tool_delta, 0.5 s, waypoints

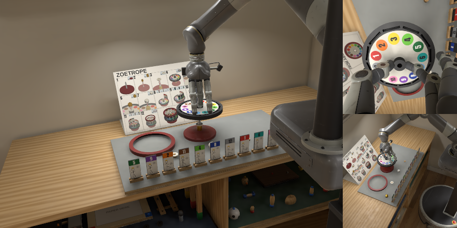R 82 487 1228, 0 100 -4, 4 -4 -100, 23, tips 0 -25 175, 30 95 176, 0 22 177, -30 95 176. Base. Camera 1414, -3 40 92, 100 7 0

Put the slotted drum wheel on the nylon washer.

R497501501501500498485t500521492i500501500m500469486r500500500 B500500500
